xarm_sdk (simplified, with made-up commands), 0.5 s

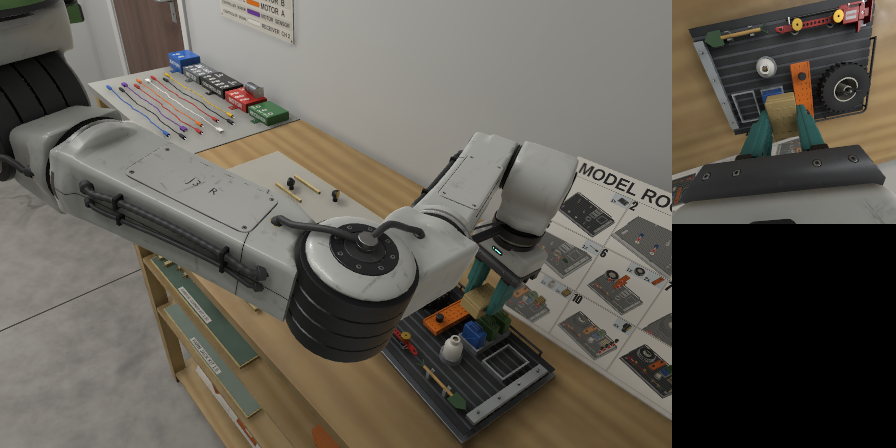R 805 -310 119, -4 9 -99, 15 99 8, 35. Base. Camera 269 -532 649, 55 58 -60, 74 -67 3
arm.set_servo_cartesian([805.3, -310.4, 119.3, 175.2, -3.2, 171.7])
arm.set_gripper_position(320)
base.move(0.0, 0.0, 0.0)

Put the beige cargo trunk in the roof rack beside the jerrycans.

arm.set_servo_cartesian([797.3, -379.2, 72.9, 174.8, -3.8, 171.7])
arm.set_gripper_position(267)
